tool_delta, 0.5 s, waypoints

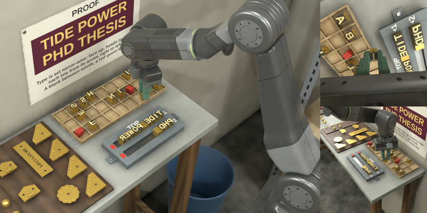R 41 1080 1107, 0 100 0, 41 0 -91, 15. Camera 1149, 6 71 70, 100 -8 0

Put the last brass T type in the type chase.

R475583500500501591485
